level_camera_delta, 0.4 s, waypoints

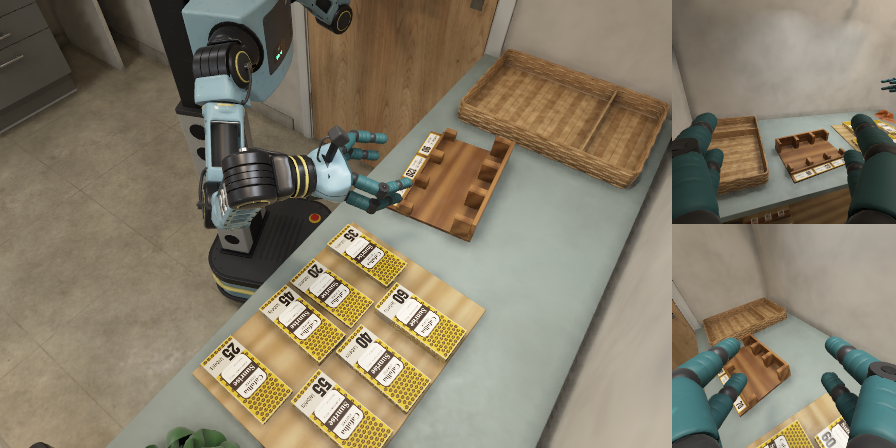R 77 515 511, 88 28 37, 35 14 -93, 73, tips 19 -46 131, 19 44 132, -19 44 132, -19 -44 132. L 157 460 1254, 59 7 -80, -80 -5 -60, 112, tips 19 66 131, 19 -66 131, -19 -66 131, -19 66 131. Base. Camera 1687, 0 79 62, 100 0 0

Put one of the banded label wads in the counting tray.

R472611369489555530513t500495499i500507499m500507499r500493499 L500500500500500500500 B500500500
